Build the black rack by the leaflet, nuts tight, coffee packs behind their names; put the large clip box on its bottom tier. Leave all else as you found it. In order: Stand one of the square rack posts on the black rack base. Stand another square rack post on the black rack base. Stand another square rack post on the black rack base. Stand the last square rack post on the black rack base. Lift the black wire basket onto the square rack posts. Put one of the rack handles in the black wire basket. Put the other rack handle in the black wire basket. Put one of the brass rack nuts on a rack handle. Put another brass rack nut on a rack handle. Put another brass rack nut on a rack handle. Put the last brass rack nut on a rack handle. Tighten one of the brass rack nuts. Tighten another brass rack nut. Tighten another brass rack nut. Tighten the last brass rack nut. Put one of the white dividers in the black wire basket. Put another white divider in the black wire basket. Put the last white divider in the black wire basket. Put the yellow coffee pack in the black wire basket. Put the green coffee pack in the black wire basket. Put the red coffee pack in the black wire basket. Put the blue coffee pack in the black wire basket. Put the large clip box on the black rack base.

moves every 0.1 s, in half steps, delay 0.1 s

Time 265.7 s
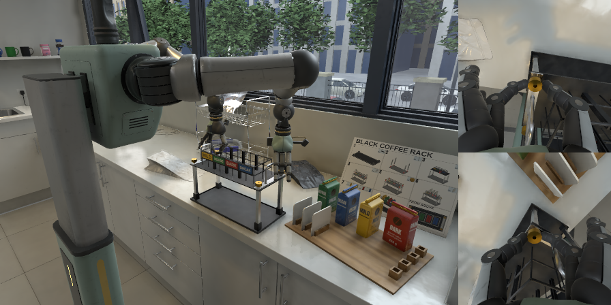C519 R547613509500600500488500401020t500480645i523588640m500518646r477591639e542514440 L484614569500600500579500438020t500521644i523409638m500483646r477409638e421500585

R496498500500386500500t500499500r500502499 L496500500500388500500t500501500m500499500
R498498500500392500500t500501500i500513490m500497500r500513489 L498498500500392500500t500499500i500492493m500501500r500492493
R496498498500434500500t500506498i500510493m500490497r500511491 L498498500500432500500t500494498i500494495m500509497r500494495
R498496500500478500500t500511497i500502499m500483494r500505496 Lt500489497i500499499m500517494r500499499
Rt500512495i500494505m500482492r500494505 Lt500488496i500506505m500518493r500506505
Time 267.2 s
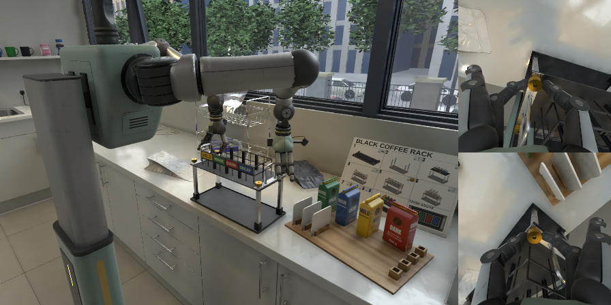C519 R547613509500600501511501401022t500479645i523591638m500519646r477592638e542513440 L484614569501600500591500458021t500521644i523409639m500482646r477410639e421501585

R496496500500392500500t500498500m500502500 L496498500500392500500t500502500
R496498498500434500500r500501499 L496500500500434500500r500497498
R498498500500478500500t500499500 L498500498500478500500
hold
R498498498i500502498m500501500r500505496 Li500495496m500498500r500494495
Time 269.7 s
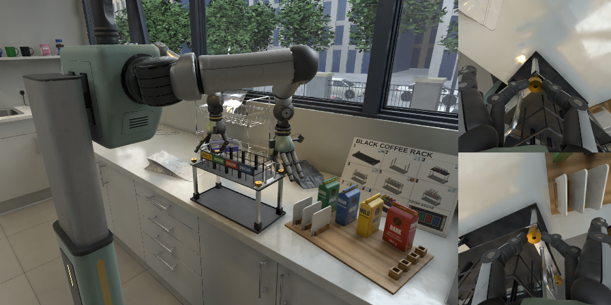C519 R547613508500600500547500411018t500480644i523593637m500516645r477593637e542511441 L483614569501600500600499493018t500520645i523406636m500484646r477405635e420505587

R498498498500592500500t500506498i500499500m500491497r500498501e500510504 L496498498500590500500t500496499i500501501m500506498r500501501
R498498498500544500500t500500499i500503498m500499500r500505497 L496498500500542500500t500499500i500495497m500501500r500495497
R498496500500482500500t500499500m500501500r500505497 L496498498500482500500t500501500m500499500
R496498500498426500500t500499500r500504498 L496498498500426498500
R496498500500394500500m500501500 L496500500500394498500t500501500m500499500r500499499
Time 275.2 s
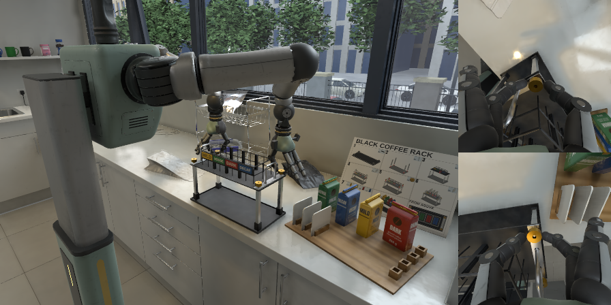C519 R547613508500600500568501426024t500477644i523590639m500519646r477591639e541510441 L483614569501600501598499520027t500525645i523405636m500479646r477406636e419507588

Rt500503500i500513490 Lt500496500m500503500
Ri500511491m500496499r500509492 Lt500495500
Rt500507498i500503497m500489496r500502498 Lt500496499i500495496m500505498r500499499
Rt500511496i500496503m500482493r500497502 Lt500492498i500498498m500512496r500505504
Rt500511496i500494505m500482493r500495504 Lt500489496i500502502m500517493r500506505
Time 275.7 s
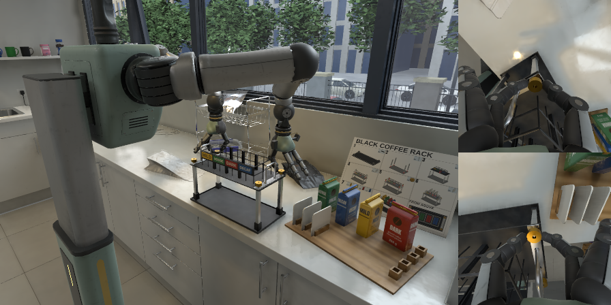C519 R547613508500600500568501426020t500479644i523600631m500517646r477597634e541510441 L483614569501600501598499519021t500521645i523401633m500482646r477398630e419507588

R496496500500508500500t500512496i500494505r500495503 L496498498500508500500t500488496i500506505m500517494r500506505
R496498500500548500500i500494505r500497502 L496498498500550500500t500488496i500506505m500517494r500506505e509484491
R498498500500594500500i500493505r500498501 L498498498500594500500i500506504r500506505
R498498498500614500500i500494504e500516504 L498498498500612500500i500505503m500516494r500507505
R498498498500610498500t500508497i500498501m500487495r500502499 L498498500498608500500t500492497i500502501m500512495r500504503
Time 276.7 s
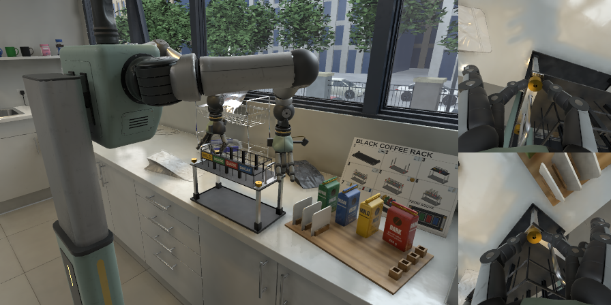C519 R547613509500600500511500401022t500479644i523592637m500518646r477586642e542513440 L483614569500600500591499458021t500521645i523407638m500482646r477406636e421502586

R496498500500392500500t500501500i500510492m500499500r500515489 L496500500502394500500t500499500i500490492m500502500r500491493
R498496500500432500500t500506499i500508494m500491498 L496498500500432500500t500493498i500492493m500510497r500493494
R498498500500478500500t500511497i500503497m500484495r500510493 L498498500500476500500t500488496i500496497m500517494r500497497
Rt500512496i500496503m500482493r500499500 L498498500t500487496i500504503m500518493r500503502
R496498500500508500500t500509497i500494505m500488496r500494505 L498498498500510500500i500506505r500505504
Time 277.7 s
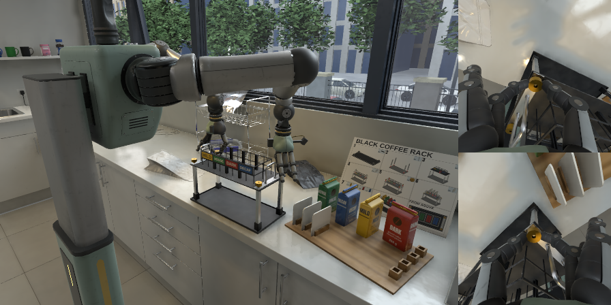C519 R547613509499600500505500400019t500480645i523590639m500516646r477586642e542512441 L483614569501600500588499452018t500520644i523411640m500485646r477411639e420503586

R498498498500514500500t500500499i500502498m500501500 L496498498500514500500t500501500i500497498m500500499
R498498498500454500500t500499500r500507495 L496498498500454500500i500497498m500500499
R498498500500406500500t500499500m500501500 L496498500500406500500t500501500m500499500
R496498500500386500500t500499500m500501500r500503498 L498498500502386500500t500501500
R496498500500390500500t500501500i500514489m500499500r500513490 L498498500502390500500t500499500i500490492m500501500r500487489
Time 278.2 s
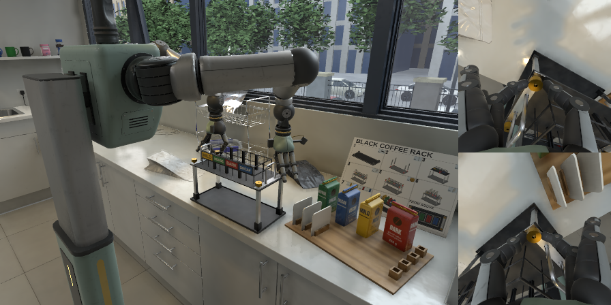C519 R547613508500600500532500405023t500478645i523588640m500518646r477589640e542512441 L483614569500600500598500478022t500522645i523407637m500482646r477411640e420503586

R498496500500432500500t500504499i500513490m500494498r500512491e497486512 L498500500502432498500t500493498i500493495m500509497r500488491
R496496498500476500500t500508498i500509493m500488496r500506495 L496500498500476500500t500488496i500499499m500516494r500493495
R496498498t500511496i500499500m500484494r500497502 L496498498500496500500t500487496i500505504m500517493r500501501
R498498498500508500500i500495504r500494505 L498498498500508500500i500506505m500517493r500506505
R498498500500550500500i500495504m500485495r500494505 L498498500500550500500t500488496i500507505r500507505e509484491
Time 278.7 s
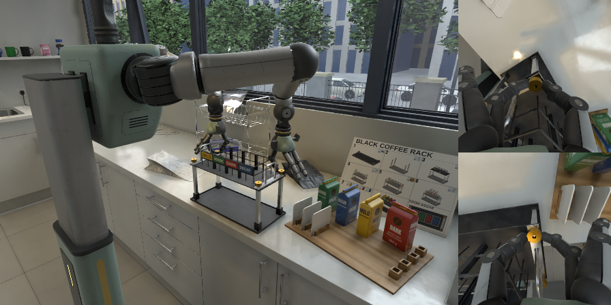C519 R547613508500600500567501426019t500480644i523594636m500516646r477597634e541510441 L483614569501600501598499519018t500520644i523404635m500484645r477404635e419507588

R496498500500594500500i500497502r500493505 L496498500500594500500
R496496498500614500500t500510497m500484494 L496498498500614500500t500489496r500504503
R498498498500608498500t500508497m500487495r500498501e500514504 L496498500498608500500t500492497i500502501m500513495
R498498500500566498500t500503499i500501499m500496498r500503498 L496498500498566500500t500497499i500499500m500504499r500500501
R498496500500516500500t500500499i500502499m500501500 L496498500500516500500t500501500i500498499m500499500r500499499
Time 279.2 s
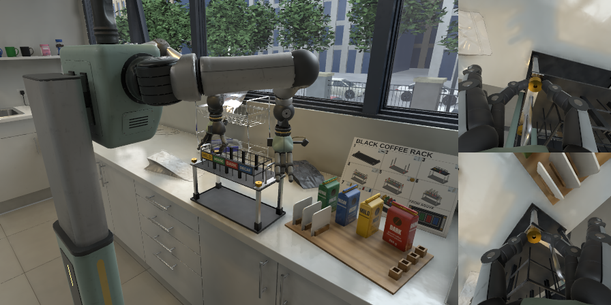C519 R547613508500600500490500401018t500480644i523590639m500516646r477589639e542513440 L483614569500600500580499439018t500520644i523411640m500484645r477410639e421501586

R498498498500454500500t500499500i500501499 L496498498500454500500
R498498498500406500500m500501500r500501499 L498498498500406498500t500501500m500499500
R496498498500388500500t500499500m500501500 L498498500502386498500t500501500r500496497
R496496500500392500500t500501500i500512490m500498500r500510492 L496498500502392500500t500499500i500489491m500501500r500485488e500526504
R498496500500434500500t500505499i500509493m500490497r500507495 L496500500500434500500t500493498i500491492m500509497r500487490
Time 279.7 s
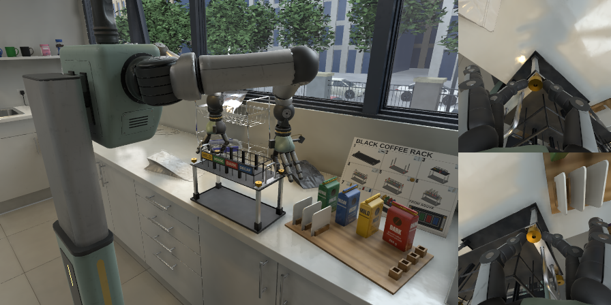C519 R547613508500600500551500414023t500478644i523591638m500519646r477593637e542511441 L483614569501600500600499500023t500522645i523408638m500482646r477412641e419505587

R498498500500476500500t500510497i500501499m500483494r500500499 L498500500500476500500t500489496i500496496m500516494r500492494
Rt500511496i500494505m500482493r500495504 Lt500488496i500503503m500517493r500501501
R496498500500508500500t500510497i500494505m500486495r500494505 L498498498500508500500t500488496i500505504r500504503
R496498500500550500500t500506498i500493504m500492497r500493505e500504504 L496498498500550500500i500504503r500505504
R496498500500594500500t500505499i500493504m500494498 L498496498500594500500i500504503m500516494
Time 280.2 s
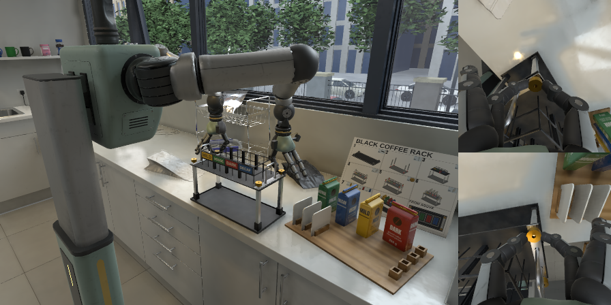C519 R547613508499600500562500422018t500480644i523593637m500516646r477594636e541510441 L483614569500600500599500512018t500520644i523407637m500484645r477407637e419507588

R498498498500612498500i500493504m500492498r500496503 L496498500500614500500r500503502
R498498498500608498500m500493498r500498501 L496498500498608500500t500492497m500513495
R498498498500568500500t500502499i500501500m500497499r500501500 L496496500498568500500t500497499i500499499m500504498r500499499
R498498498500514500500t500500499i500504498m500500499r500502499 L498498500500514500500t500501500m500499500r500496497
R498498498500454500500t500499500m500501500 L498498498500454500500e500508502
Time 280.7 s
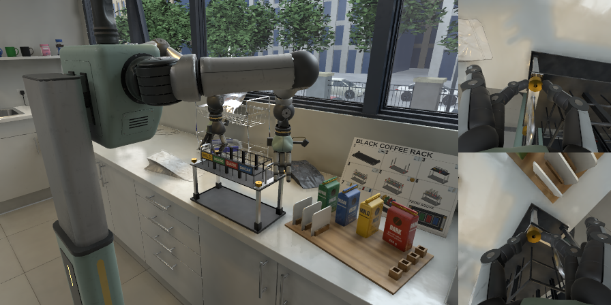C519 R547613509500600500487500401019t500479644i523586641m500516646r477588640e542514440 L483614569500600500578499437018t500520644i523410639m500484645r477412641e421501585

R496498498500406500500m500501500e497482512 L496498498500406498500t500501500i500497498m500499500
R496498500500386500500t500499500m500501500 L496498500502386498500t500501500r500496497
R496498500500392500500t500498500m500502500 L496498500502392500500t500502500m500499500
R498498500500434500500r500501499 L498500500500432500500
R498498500500476500500t500499500 L498500500500476500500
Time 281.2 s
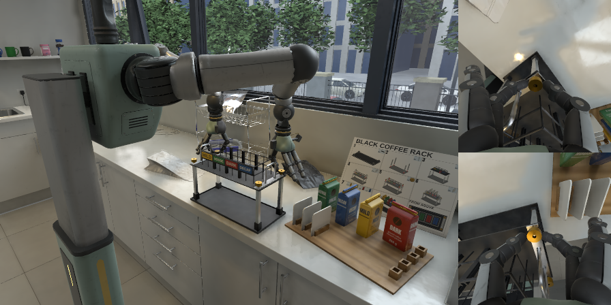C519 R547613508500600500565500424024t500477644i523590639m500519646r477591639e541510441 L483614569501600501599499515023t500523644i523409638m500482646r477412640e419506588

Rt500501500 Li500497498m500498500r500494496
Rr500502499 Li500494495m500497500r500492494
L496498498r500494495
Lm500498501r500491492
Rt500502500i500513490m500498500r500513489 Lt500498501i500491493m500502501r500490492
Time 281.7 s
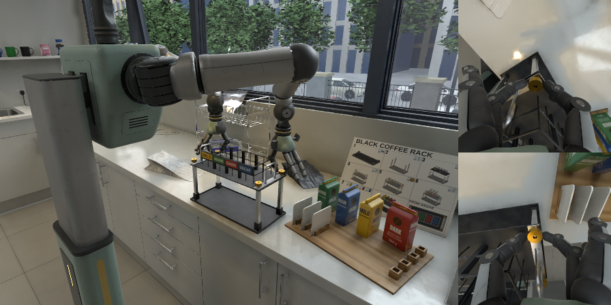C519 R547613508500600500568500426025t500478644i523590639m500520646r477590640e541510442 L483614569501600501598499519026t500524644i523406636m500479646r477407638e419507588

Rt500501500r500512490 Lt500496501m500503501
Rt500505499i500508494m500492498r500508494
Rt500509497i500498502m500485494r500496503 Lt500496499i500496496m500506498
Rt500511496i500494505m500482493 Lt500493497i500501500m500512495r500501501
Rt500511496i500493505 Lt500498500i500497497m500501500r500499499
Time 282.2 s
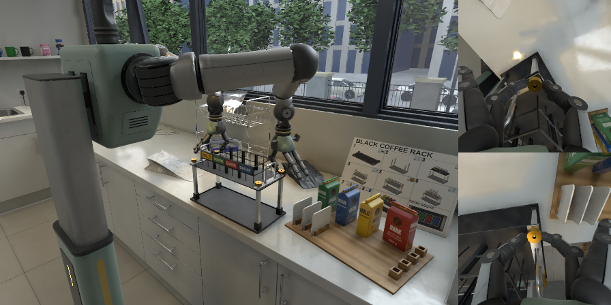C519 R547613508500600500568500426019t500480644i523599633m500517645r477598633e541510442 L483614569501600501598499519020t500520645i523400632m500482646r477398630e419507588

R496496498500526500500i500493505m500483494r500493505 L496498498500526500500t500499500i500496496
R496496498500574500500i500493505r500493504 L498498498500574500500t500497499i500495495m500503499r500499499
R496498498500608500500t500511497i500493504r500493504e502516500 L498500498500606500500t500493497i500498499m500511496r500502501e513472487
R498498500500616498500t500511496i500493504r500493504 L496500498498616500500t500491497i500503502m500514495r500506505
R498498500500592498500t500506498i500499501m500492497r500499501 L496498500498592500500t500496499i500501501m500506498r500502502
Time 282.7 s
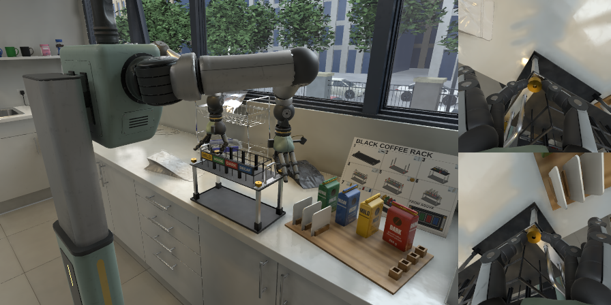C519 R547613508499600500516500401018t500480644i523588640m500516646r477588640e542512441 L483614569501600500593499462019t500520645i523401633m500483646r477401632e420504587

R498498498500544500500t500500499i500505497m500501500r500504498 L496498500500544500500t500501501i500500501m500499501r500496497
R498498498500484500500t500499500 L496498500500484500500i500498499m500498501
R498498498500426500500 L496498498500426500500t500501500m500498500
R496498500500394500500t500499500m500501500r500501499e497480512 L498500498502394500500t500501500m500498500
R496498500500382500500t500499500 L498500500502384500500t500502500m500498500
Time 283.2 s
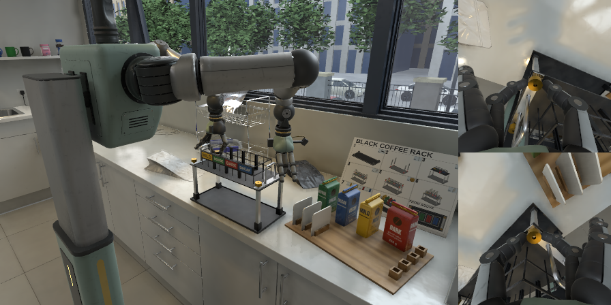C519 R547613508500600500521500402022t500478644i523591638m500518646r477590639e542513440 L483614569501600500595499467023t500521645i523402633m500481647r477401632e420502586

R498498500500408500500t500503499i500510492m500494498r500511492 L496498502500410498500t500498500m500501500
R496498500500458500500t500508498i500505496m500487496r500506496 L496498500500458498500t500495498i500496497m500506498r500497497
R496496500t500512496i500498501m500481493r500498501 L498498498500488500500t500490496i500499499m500514495r500500499
Lt500486495i500503502m500519492r500504503
R498496498500528500500t500512496i500493505r500493505 L498498498500528500500t500488496i500507506m500516494r500506505e511488491
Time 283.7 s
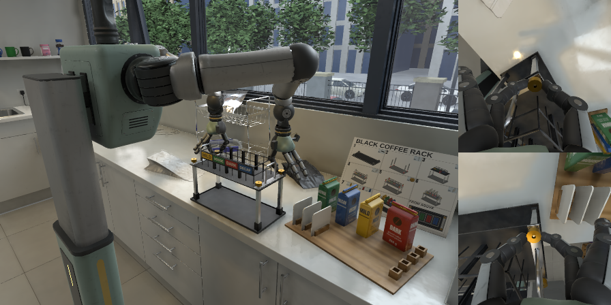C519 R547613508500600500568500426018t500480644i523595635m500516646r477594636e541510442 L483614569501600500598499520019t500520644i523401632m500483646r477402633e419508588

R498496498500574500500i500493504r500493504 L496498500500574500500t500489496i500506505r500505504
R496496500502606500500i500493504r500493504 L496496500500606500500t500490497i500504503m500514495r500504502
R496498500500616498500i500493504m500483493r500493504 L496496498500616500500t500491497i500503502m500513495r500503502
R498496500500590498500t500506498i500499501m500491497r500499501e500510504 L496498500500590500500t500495499i500501500m500507498r500501500
R498496498500544500500t500499500i500504498m500499500r500504498 L496498500500544500500t500500499i500498498m500501500r500499500
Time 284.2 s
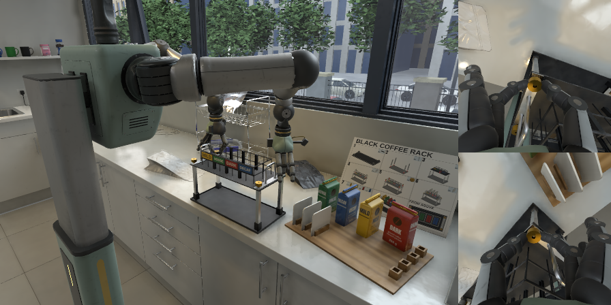C519 R547613509500600500505500400018t500480644i523586641m500516646r477585642e542514440 L483614569501600500588500453018t500519645i523409639m500483646r477410639e421502586

R498496498500484500500m500501500 L496498500500484500500t500501500m500499500
R498498498500428500500t500499500 L496498498500428498500
R496498500500394500500m500501500 L496498498500394498500t500500499m500499500r500498499e493524511
R496498500500384500500t500499500 L498498500500384500500t500501500m500499500
R498498500500410500500t500503499i500512491m500494498r500513490 L498498500500410500500t500496499i500491493m500506499r500489491
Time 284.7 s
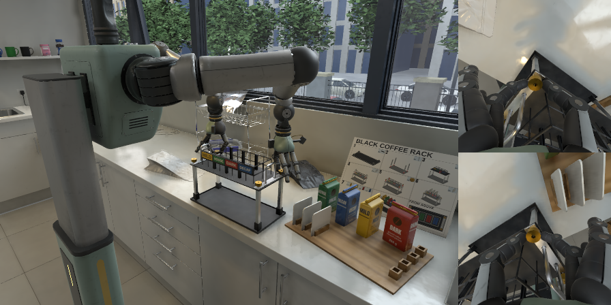C519 R547613509500600501542501409022t500478644i523589639m500518646r477588640e542512441 L483614569501600500599499489022t500521645i523407637m500481646r477408638e420504587

R498498498500454500500t500508498i500507495m500487496r500508494 L498500500500454500500t500491497i500496497m500513495r500493495
Rt500512496i500499501m500481492r500499500 Lt500487496i500504502m500519493r500498498
Rt500510497m500486495 Li500506505r500504503
R496498500500528500500t500506498i500493505m500492497 L496498498500528500500t500488496i500507505r500506505
R496498500500574500500t500504499i500493504m500494498r500494504 L496498498500574500500i500507504r500507505
